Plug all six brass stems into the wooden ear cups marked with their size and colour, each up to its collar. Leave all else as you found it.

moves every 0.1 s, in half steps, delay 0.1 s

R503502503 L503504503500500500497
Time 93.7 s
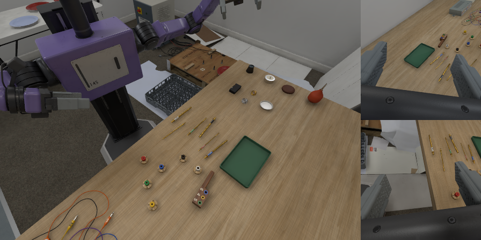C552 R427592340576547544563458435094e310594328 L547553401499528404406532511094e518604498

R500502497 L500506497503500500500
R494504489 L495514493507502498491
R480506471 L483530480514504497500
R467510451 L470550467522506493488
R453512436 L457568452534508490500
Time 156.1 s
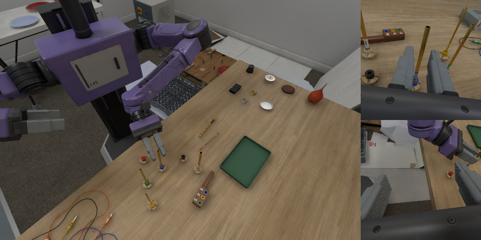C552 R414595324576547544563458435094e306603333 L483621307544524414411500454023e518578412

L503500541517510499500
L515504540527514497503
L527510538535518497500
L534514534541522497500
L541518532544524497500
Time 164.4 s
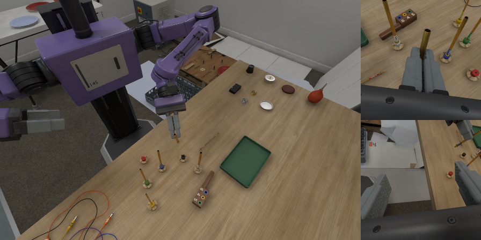C552 R414595325576547544563458435094e306603333 L495616322519551416402512486007e530578442

L474486479455480508500
L476486481461482507500
L482490487468486506500
L487494491478490504500
hold
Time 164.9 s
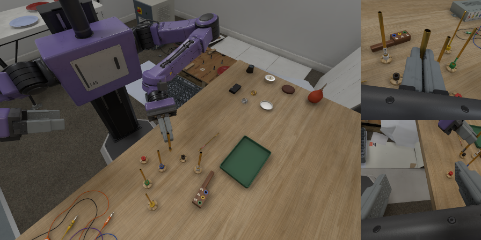C552 R414595324576547544563458435094e306603333 L490613318527528408404502472007e530583435

hold
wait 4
L504500501
hold
hold
L504502501
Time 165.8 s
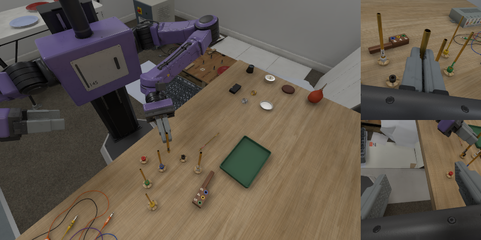C552 R414595325576547544563458435094e306603333 L489613317529525408405500470007e530583433

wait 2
L513504501
L523506499
L540508498
L552510496
L559512494
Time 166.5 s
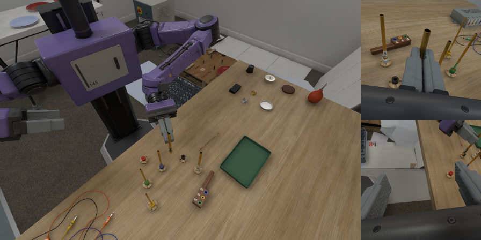C552 R414595324576547544563458435094e306603333 L491613317529525408405500470007e530584434

L558514496
L547514496
L530512500
L517510499
hold
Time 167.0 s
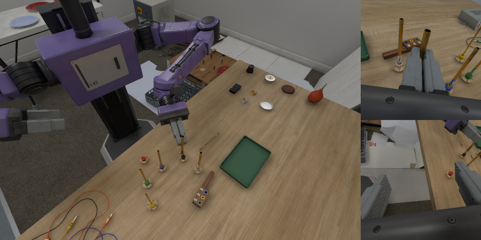C552 R414595325576547544563458435094e306603333 L501615316529525408405500470007e532587439

hold
hold
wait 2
L501506501
L501510501
L501514501
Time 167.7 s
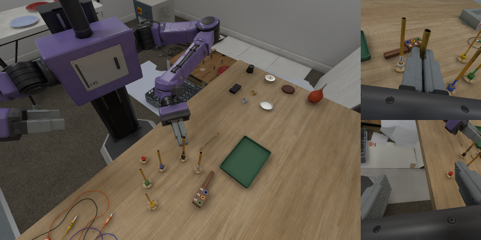C552 R414595325576547544563458435094e306603333 L502616316529525408405500470007e532587439

L501514501
L501514501
L503514503
L503514503
hold
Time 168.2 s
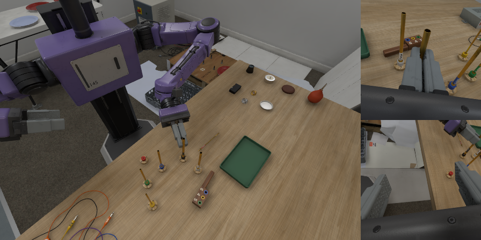C552 R414595325576547544563458435094e306603333 L501618316529525408405500470007e532588438

L504510501500502500500
hold
hold
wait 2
L503512500
L503518500
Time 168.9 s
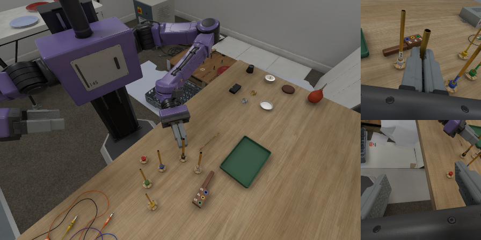C552 R414595325576547544563458435094e306603333 L501618316528524407404500471007e532589439

L503522500
L504526501
hold
hold
hold
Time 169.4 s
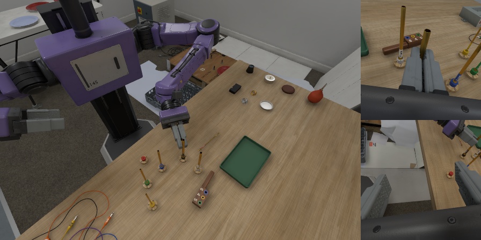C552 R414595325577547544563458435094e306603333 L501620316528523407404501471007e532590438

hold
L504510498
L504504498
L504496498
L504492501
L504490501
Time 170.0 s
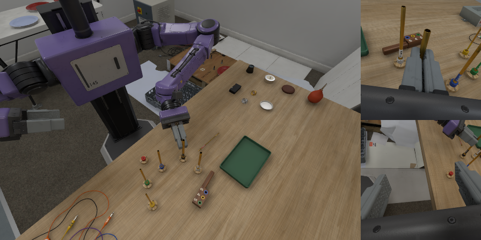C552 R414595325576547544563458435094e306603333 L501620316528524407404500471007e532590438

L503492503
hold
hold
hold
L501508501
L501512501
